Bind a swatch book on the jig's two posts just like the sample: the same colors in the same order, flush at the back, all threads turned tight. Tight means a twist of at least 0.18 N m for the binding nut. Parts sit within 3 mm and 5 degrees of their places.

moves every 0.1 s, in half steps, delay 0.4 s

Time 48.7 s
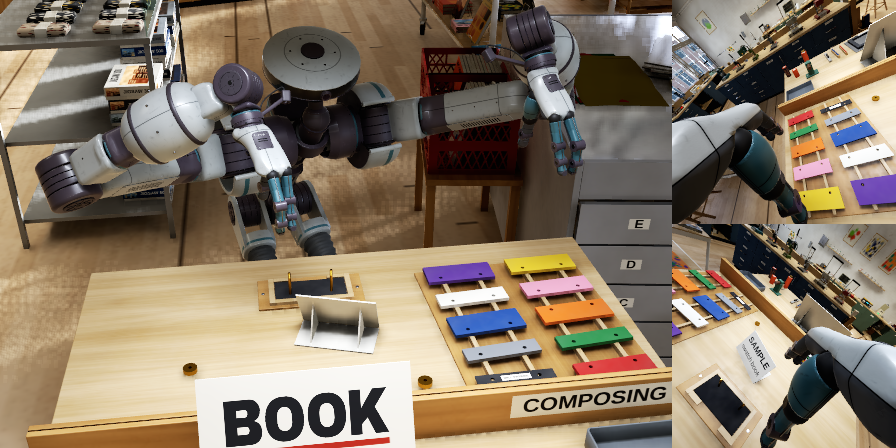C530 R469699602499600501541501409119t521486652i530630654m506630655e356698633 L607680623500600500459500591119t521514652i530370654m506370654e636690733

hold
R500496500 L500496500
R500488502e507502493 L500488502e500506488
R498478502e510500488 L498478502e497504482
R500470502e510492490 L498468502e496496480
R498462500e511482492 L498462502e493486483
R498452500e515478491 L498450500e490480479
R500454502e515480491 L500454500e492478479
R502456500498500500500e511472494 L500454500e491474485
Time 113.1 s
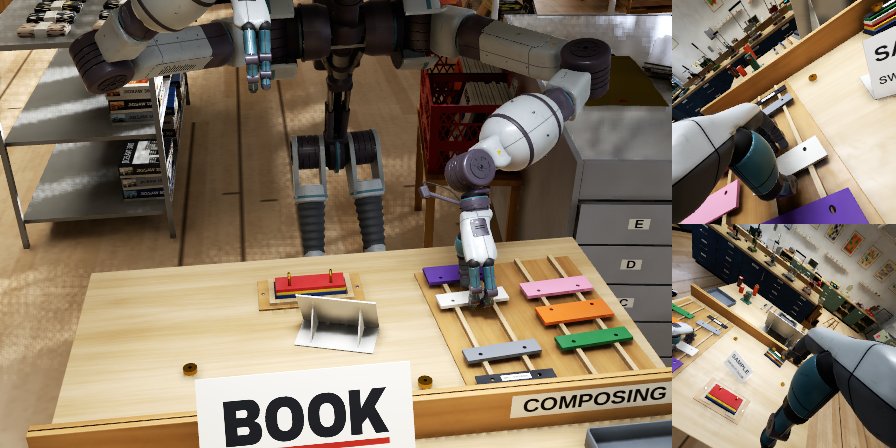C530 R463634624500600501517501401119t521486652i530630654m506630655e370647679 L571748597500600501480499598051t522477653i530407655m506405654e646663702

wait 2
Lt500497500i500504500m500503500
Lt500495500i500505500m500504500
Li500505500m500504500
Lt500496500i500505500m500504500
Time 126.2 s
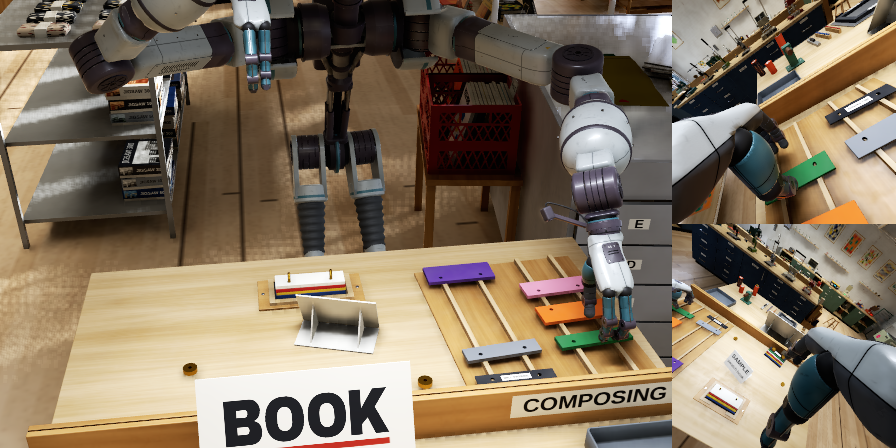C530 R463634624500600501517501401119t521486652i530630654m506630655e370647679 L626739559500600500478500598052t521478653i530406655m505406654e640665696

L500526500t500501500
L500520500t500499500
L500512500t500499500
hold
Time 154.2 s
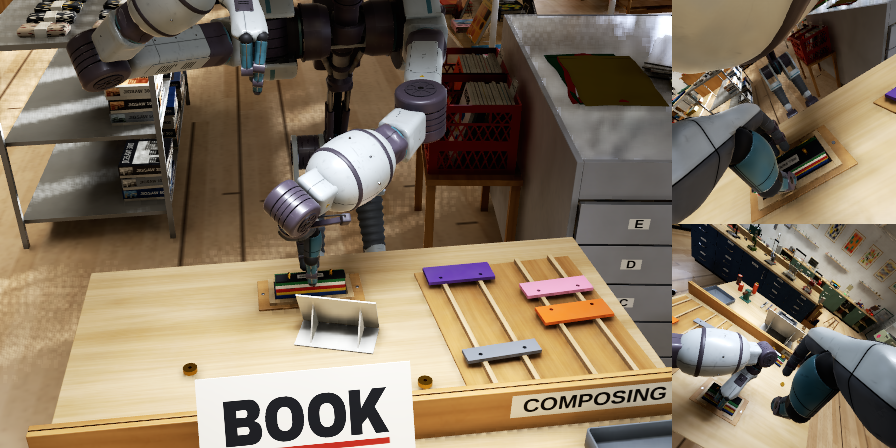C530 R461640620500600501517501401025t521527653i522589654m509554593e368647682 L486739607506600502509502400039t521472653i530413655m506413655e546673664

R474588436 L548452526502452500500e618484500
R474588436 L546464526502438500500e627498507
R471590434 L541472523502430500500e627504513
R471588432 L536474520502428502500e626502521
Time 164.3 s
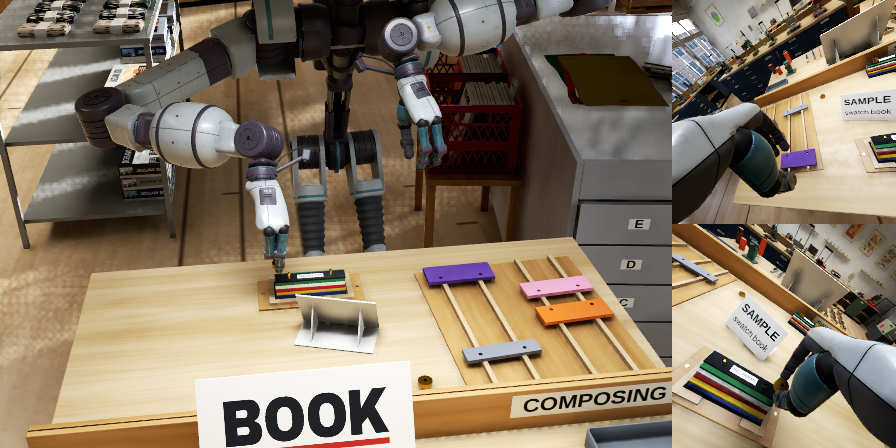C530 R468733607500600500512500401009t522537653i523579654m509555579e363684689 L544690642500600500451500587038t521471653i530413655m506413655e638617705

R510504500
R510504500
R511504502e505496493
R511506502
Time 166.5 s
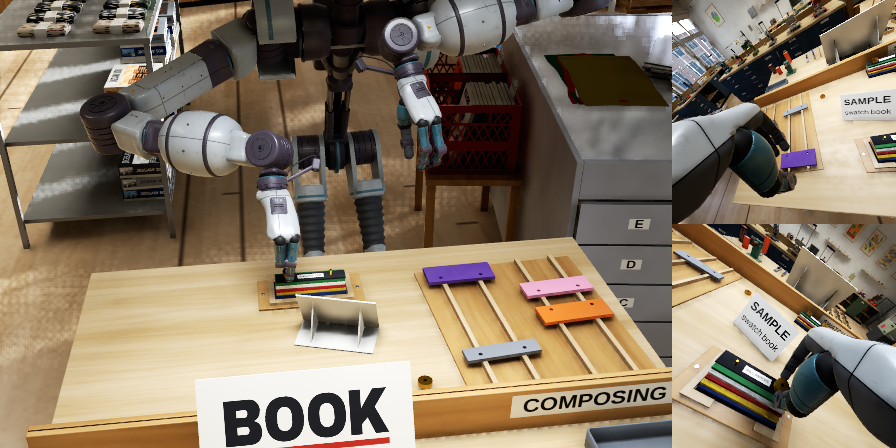C530 R473739607500600500512500401012t522536653i523580654m509555580e366687686 L544690642500600500451500587038t521471653i530413655m506413655e638617705

Rt497510500i503490499m500500502
Rt507512499i496488497
Rt512513498i493487496
Rt512507499i494491497m500500501
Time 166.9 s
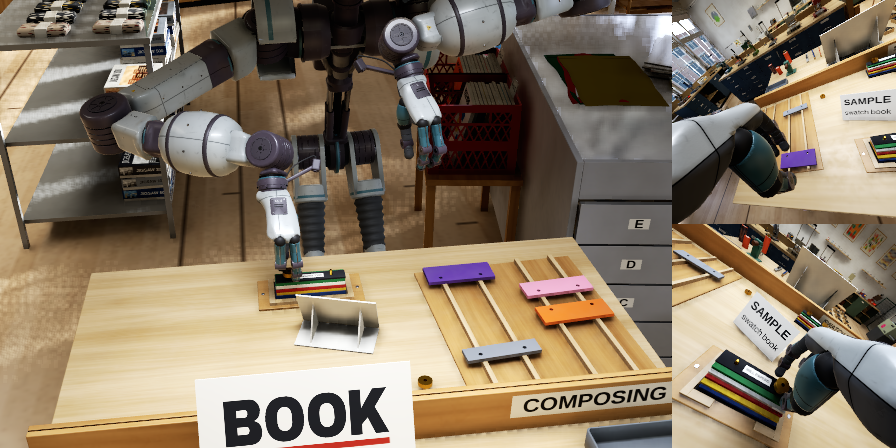C530 R473739607500600500512500401008t506538653i539578655m509555584e366687686 L544690642500600500451500587038t521471653i530413655m506413655e638617705

hold
Rt512507499i494492497
Rt512508498i494491496
R500500500502500500500t513509497i493491496m500500501
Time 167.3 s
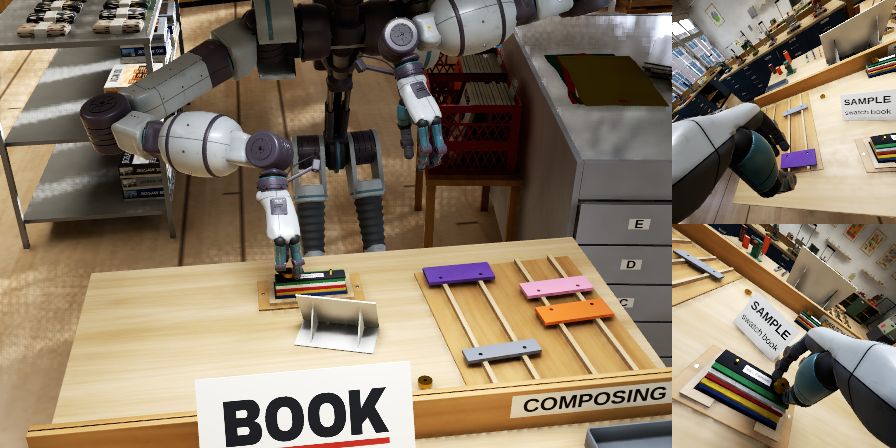C530 R473739607500600500512500401000t506546653i539571654m509555586e366687686 L544690642500600500451500587038t521471653i530413655m506413655e638617705

Rt513510497i493490496
Rt513511496i493490496
Rt513513496i495489496
Ri497488496
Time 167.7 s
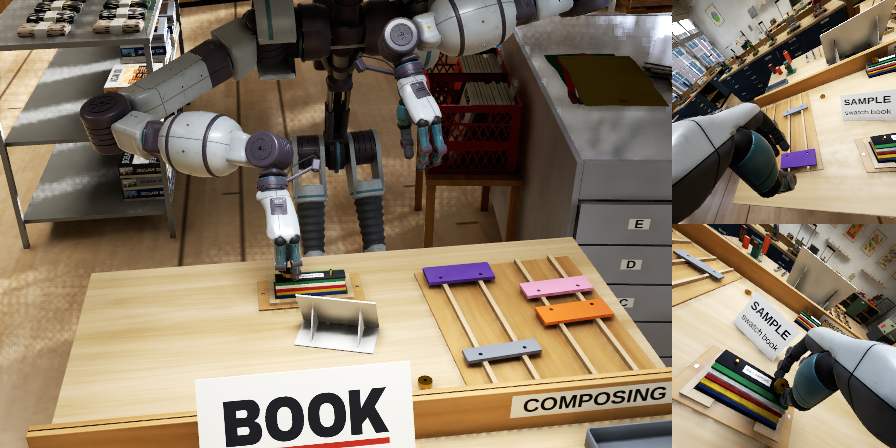C530 R473739607500600500512500401003t510541653i534574655m509555586e366687686 L544690642500600500451500587038t521471653i530413655m506413655e638617705

Rt504500500i497502500
Rt502497499i499505500
Rt501496499i500506500
Rt496498500i504503500
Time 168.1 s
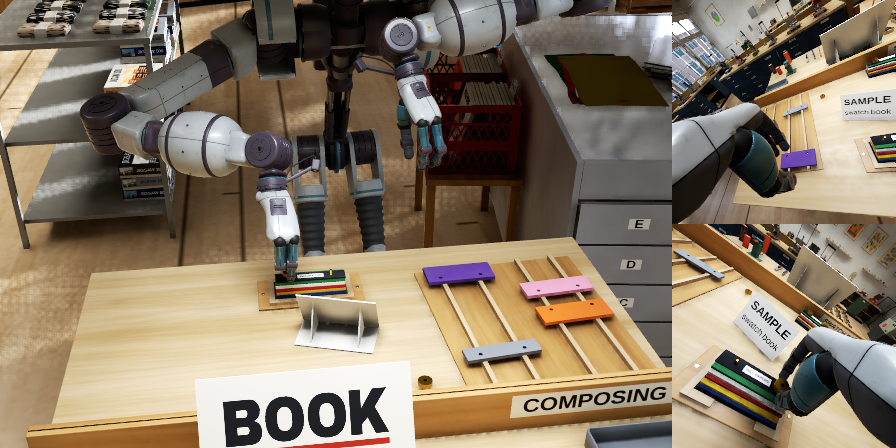C530 R473739607500600501512501401009t519537654i525577655m509555587e366687686 L544690642500600500451500587038t521471653i530413655m506413655e638617705

Rt489502500i511499500
Rt483507500i515494500
Rt485510500i514491500
Rt493510500i506491499
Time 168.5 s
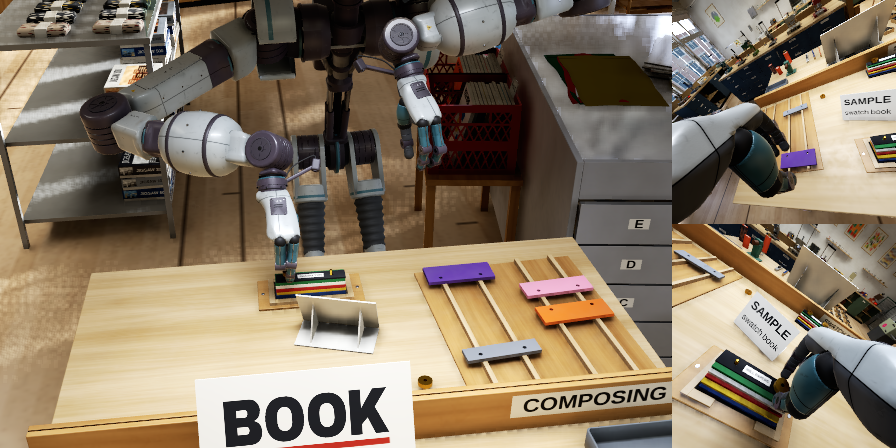C530 R473739607500600501512501401015t521533653i524583655m509555587e366687686 L544690643500600500451500587038t521471653i530413655m506413655e638617705

Rt503511499i498489498
Rt510513498i493487496
Rt513508499i494490497
hold
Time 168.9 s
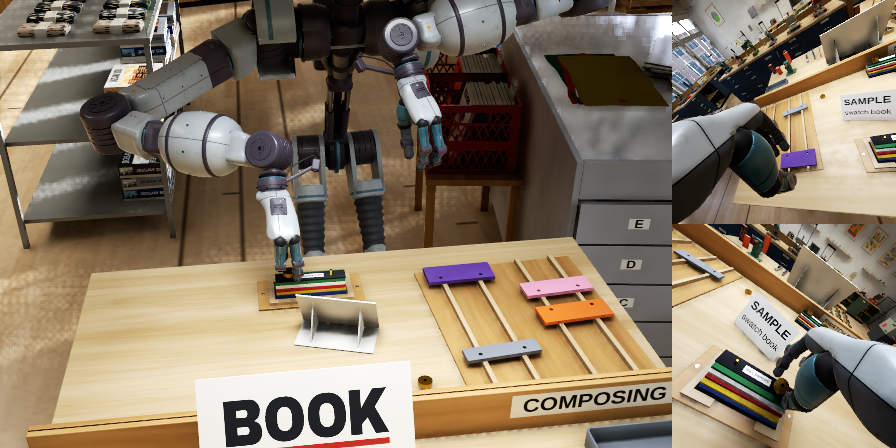C530 R473739607500600501512501401005t503540654i541576655m509555587e366687686 L544690642500600500451500587038t521471653i530413655m506413655e638617705

Rt513507499i495492497
Ri494492496
Rt514508498i493492496
Rt514510497i493491496
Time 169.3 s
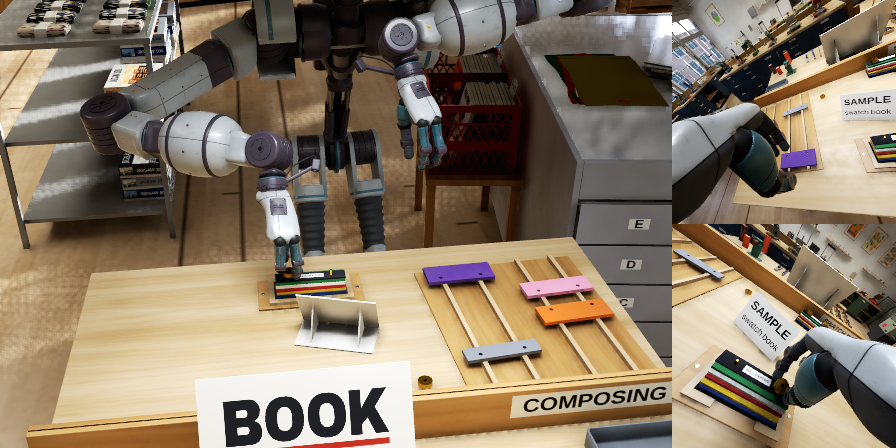C530 R473739607500600501512501401000t506545653i538571654m509555587e366687686 L544690642500600500451500587038t521471653i530413655m506413655e638617705

Rt515511496i493490496
Rt514513496i494489496
Rt512513496i496488496
Rt505500500i496501500
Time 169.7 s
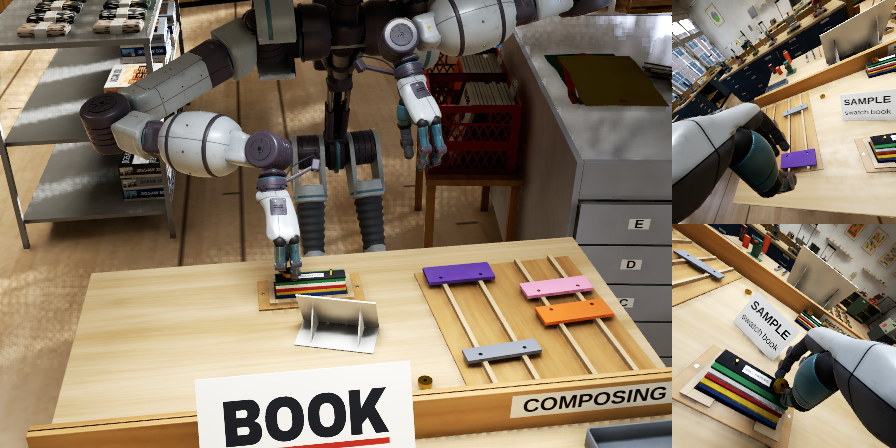C530 R473739607500600501512501401004t510541653i533575654m509555587e366687686 L544690642500600500451500587038t521471653i530413655m506413655e638617705

Rt503498499i498504500
Rt501496500i499505500
Rt499497500i502504500
Rt492500500i508501500
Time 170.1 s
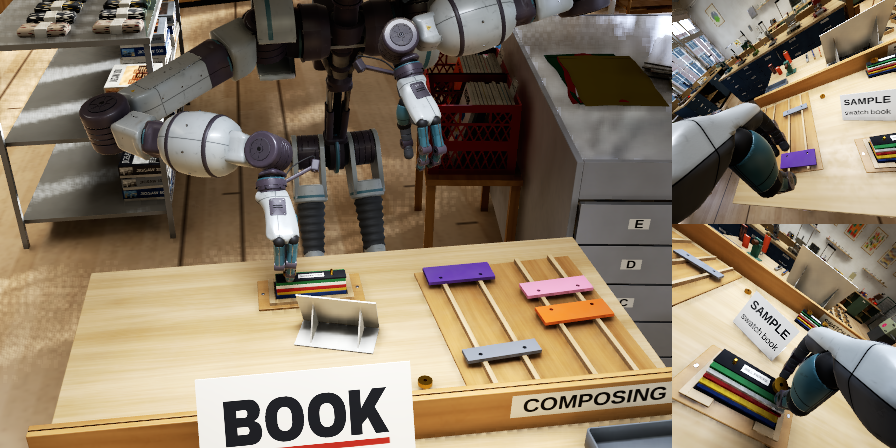C530 R473739607500600501512501401009t520537654i525578654m509555587e366687686 L543690642500600500451500587038t521471653i530413655m506413655e638617705

Rt486504500i514496500
Rt484509500i516492500
Rt490509500i510491500
Rt499511499i501490498
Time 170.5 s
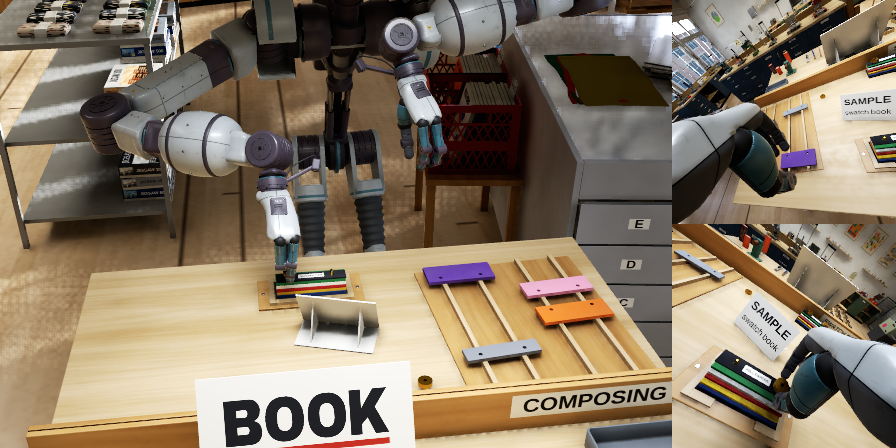C530 R474739607500600501512501401015t520533653i524583655m509555587e366687686 L544690643500600500451500587038t521471653i530413655m506413655e638617705

Rt508513499i494487497
Rt512513498i493486496
Rt512507499i494490497
Rt512507499
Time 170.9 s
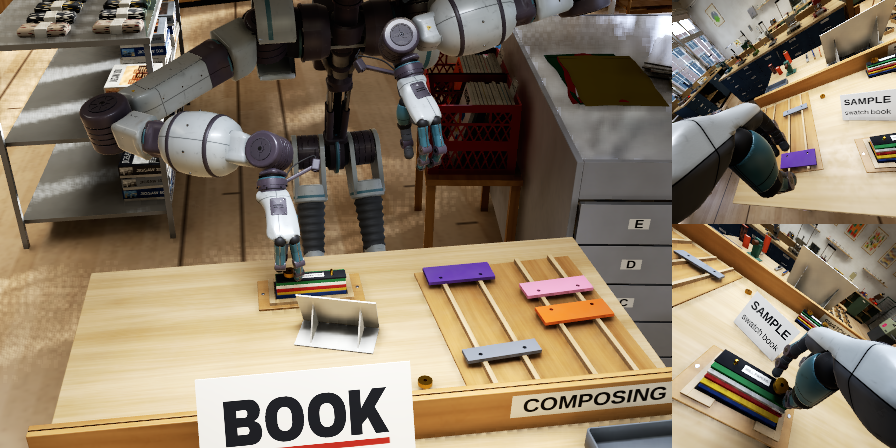C530 R473739607500600501512501401003t503541654i541575655m509555587e367687686 L544690642500600500451500587038t521471653i530413655m506413655e638617705

Rt513507499i494491496
Rt513508498i494490496
Rt514509497i493490495
Rt514510496i493489495
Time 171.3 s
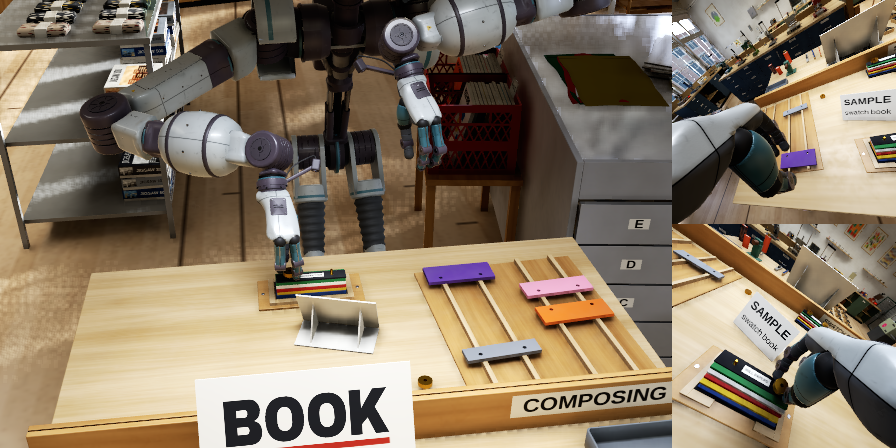C530 R473739607500600501512501401000t507545653i538573655m509555587e366687686 L544690642500600500451500587038t521471653i530413655m506413655e638617705

Rt513511496i493488495
Rt512513496i495488496
Ri497487496
Rt502499500i497502500
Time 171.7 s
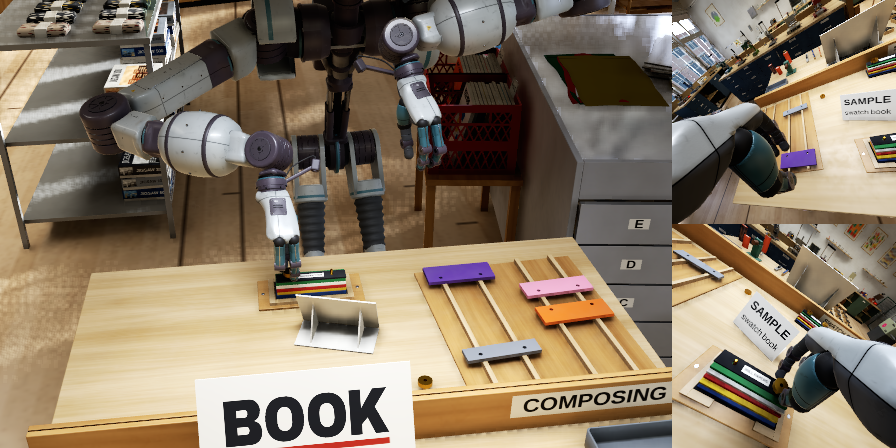C530 R473739607500600501512501401005t513540653i533576655m509555587e366687686 L544690642500600500451500587038t521471653i530413655m506413655e638617705

Rt501496500i499505500
Rt499496500i500505500
R502500500t495498500i506503500
Rt488502499i512498500
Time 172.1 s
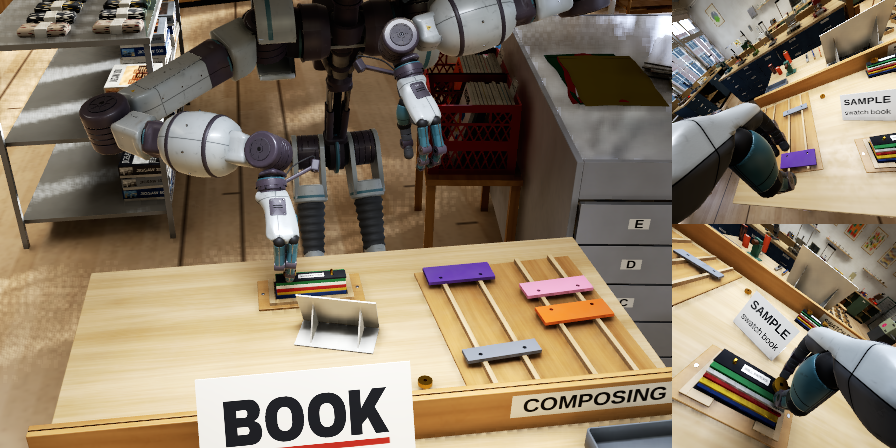C530 R473739607500600501512501401009t521537654i524578654m509555587e366687687 L543690642500600500451500587038t521471653i530413655m506413655e638617705

Rt484507500i516493500
Rt486509500i513491500
Rt495510500i505491499
Rt505512499i497489498
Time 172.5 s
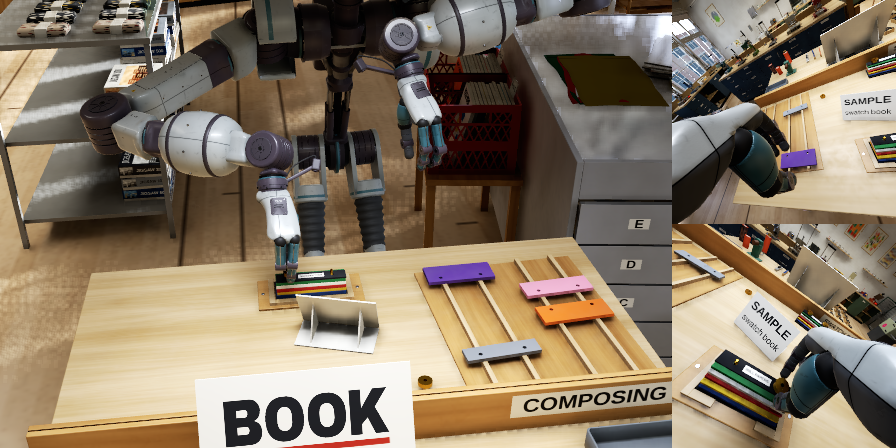C530 R474739607500600501512501401015t518534654i527583655m509555587e367687686 L544690642500600500451500587038t521471653i530413655m506413655e638617705

Rt511514498i492486496
Rt512508499i493490497
Ri494491497
Rt512507499i495492497
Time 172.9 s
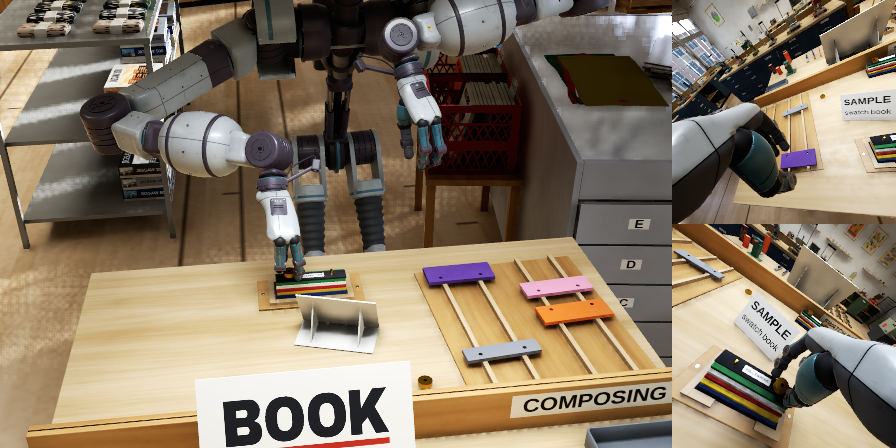C530 R473739607500600501512501401000t504543654i541573654m509555587e367687686 L544690642500600500451500587038t521471653i530413655m506413655e638617705

Rt512508498i494491496
Rt513508498i493491496
Rt514509497i493491496
Rt514511496i493490495
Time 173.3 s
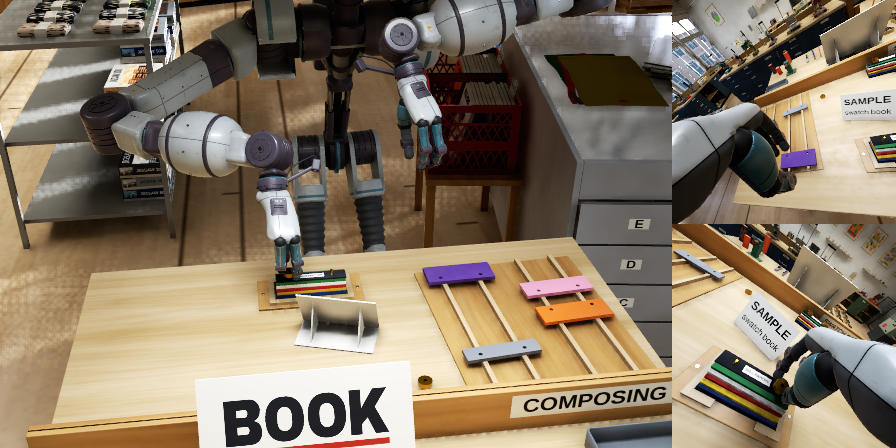C530 R474739607500600501512501401000t508544653i537572655m509555587e367687686 L544690642500600500451500587038t521471653i530413655m506413655e638617705

Rt513513496
Rt512514496i496488496
Rt505500499i497501500
Rt502497499i498504500
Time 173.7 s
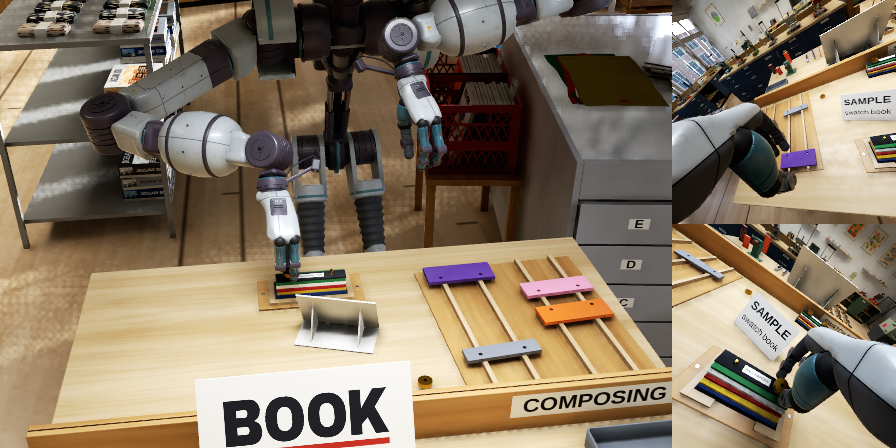C530 R473739607500600501512501401006t513539654i530576655m509555587e367687686 L544690642500600500451500587038t521471653i530413655m506413655e638617705

Rt500496499i500505500
Rt497498500i503504500
R500500500t491501500i510500500
Rt485506500i515495500
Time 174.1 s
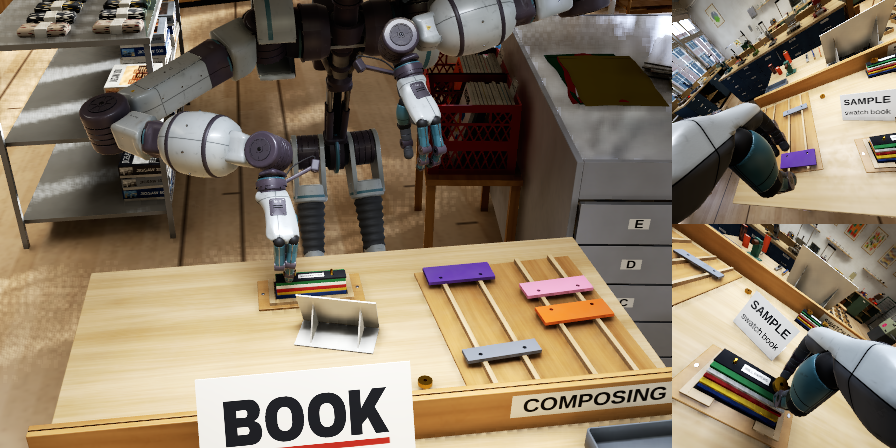C530 R473739607500600501512501401011t521536653i523579654m509555587e366687686 L543690642500600500451500587038t521471653i530413655m506413655e638617705

Rt485509500i515491500
Rt491510500i508491500
Rt501511500i500490499
Rt509513499i494487497
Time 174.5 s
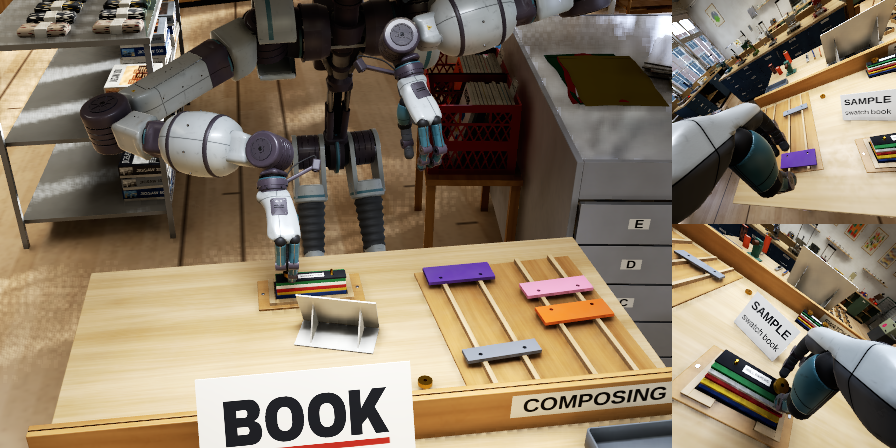C530 R474739607500600501512501401015t515534653i530582654m509555587e367687686 L544690642500600500451500587038t521471653i530413655m506413655e638617705

Rt511513499i492486496
Rt512507500i494490497
Rt512507499i494490496
Rt513507498i494491495
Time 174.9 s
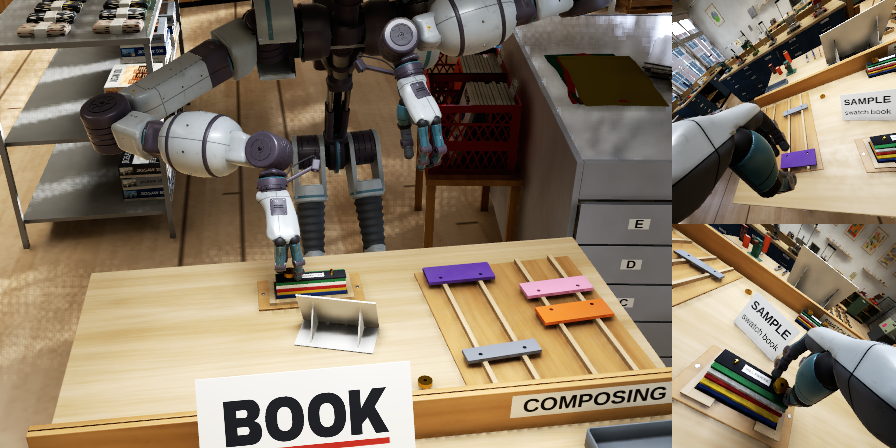C530 R473739607500600501512501401000t505545653i540572655m509555587e366687686 L544690642500600500451500587038t521471653i530413655m506413655e638617705

Rt514508497i493490495
Rt514508497i492490495
Rt514510497i493489496
Rt513512496i494488496
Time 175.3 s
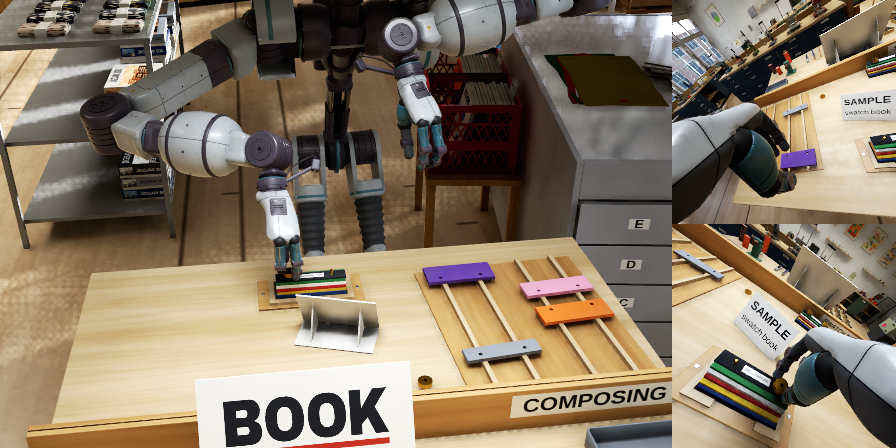C530 R473739607500600501512501401000t507544654i537573655m509555587e366687686 L544690642500600500451500587038t521471653i530413655m506413655e638617705

Rt512513496i496487496
Ri498487496
Rt502498500i498502500
Rt500495500i499505500
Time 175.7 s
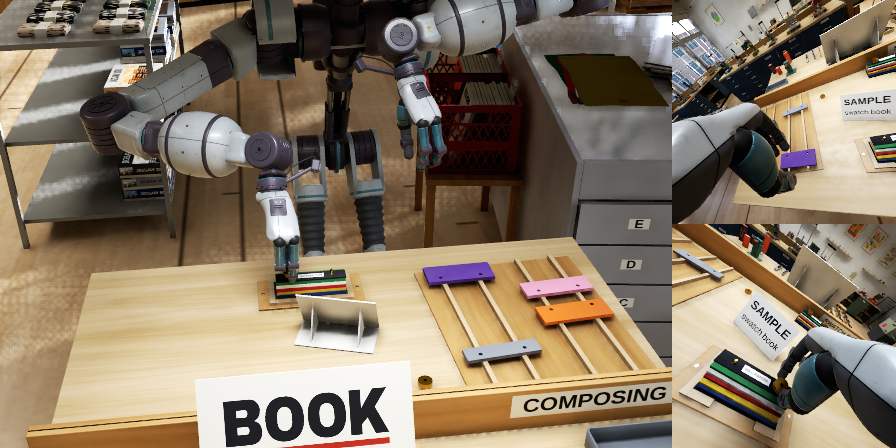C530 R473739607500600501512501401007t515539654i528578655m509555587e366687686 L544690642500600500451500587038t521471653i530413655m506413655e638617705

Rt498496500i501505500
Rt493499500i507502500
Rt486504500i513497500
Rt484508500i516492500
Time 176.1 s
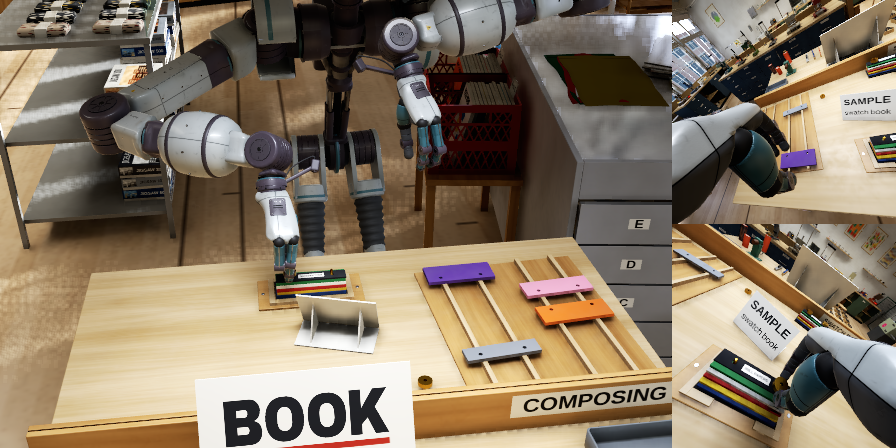C530 R473739607500600501512501401011t521536654i523579655m509555587e366687687 L543690642500600500451500587038t521471653i530413655m506413655e638617705

Rt488509499i511491499
Rt497510499i503491499
Rt507512499i496489498
Rt511513499i493487497
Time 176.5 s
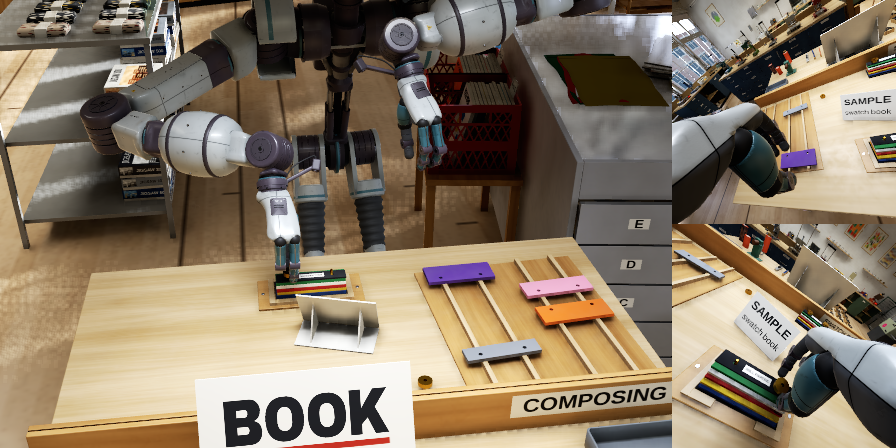C530 R474739607500600501512501401012t511535654i533581655m509555587e367687686 L544690642500600500451500587038t521471653i530413655m506413655e638617705

Rt512507500i494490497
hold
Rt512507499i494491496
Rt513508498i494491496
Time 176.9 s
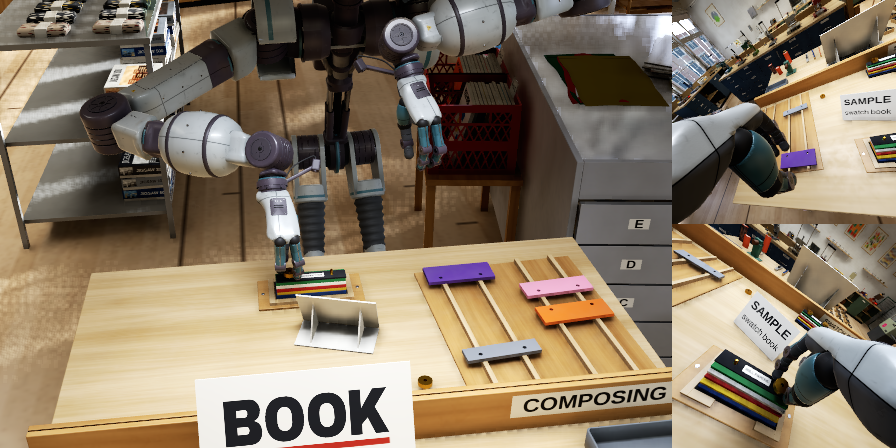C530 R473739607500600501512501401000t506546653i539571654m509555587e367687686 L544690642500600500451500587038t521471653i530413655m506413655e638617705

Rt514508497i493491495
Rt514509496i493490495
Rt514511496i493489496
Rt513513496i494488496
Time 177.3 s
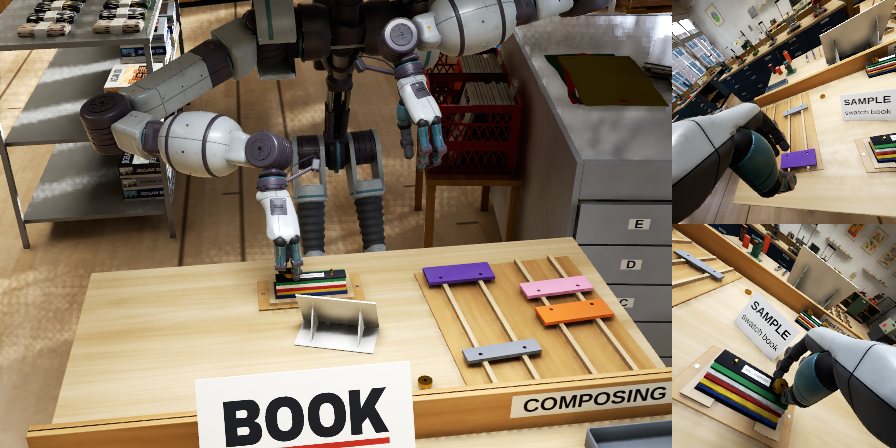C530 R473739607500600501512501401000t509543654i536573655m509555587e366687686 L544690642500600500451500587038t521471653i530413655m506413655e638617705

Ri496488496
Rt504500500i497502500
Rt502497499i500505500
Rt500496499i500505500
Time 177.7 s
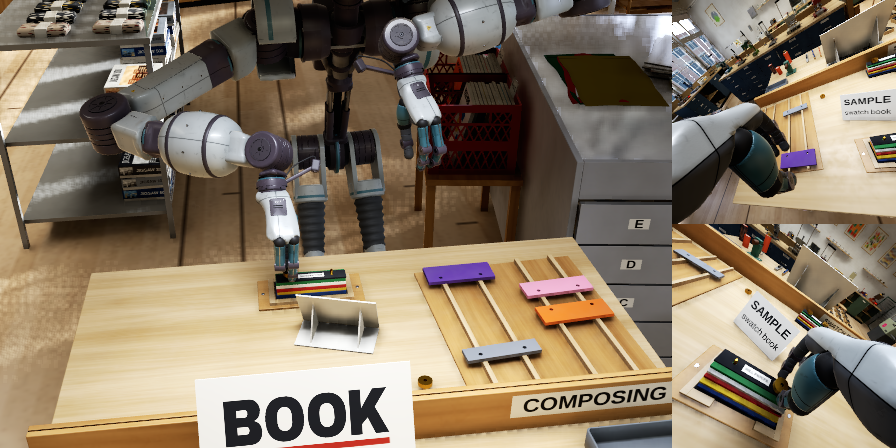C530 R473739607500600501512501401008t516538653i528577655m509555587e366687686 L543690642500600500451500587038t521471653i530413655m506413655e638617705

R502500500t496498500i504503500
Rt489501500i511499500
Rt484506500i515494500
Rt485509500i514491500
